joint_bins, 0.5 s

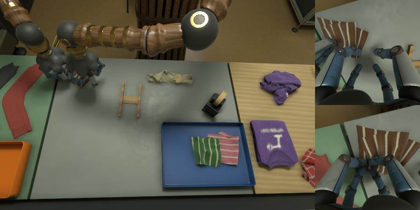R joints 96 88 -134 120 63 -56 0, 348 -540 18, -3 -1 -100, 82 57 -3, 16, tips 0 -19 175, 19 -1 174, -1 17 174, -16 -1 173. L joints -24 71 -98 77 72 -73 48, 389 -393 70, -2 -8 -100, -57 82 -6, 58, tips 0 39 179, 39 0 179, 0 -39 179, -38 0 179. Torso joints 424. Base. Camera 824 -112 800, -37 7 -93, 1 100 7

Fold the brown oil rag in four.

129 128 127 131 125 127 131 48 128 128 128 133 129 129 128 128 127 128 128 128 128 128 128 128 128 128 128 76 128 128 128 128 128 128 128 128 128 128 128 128 128 128 128 128
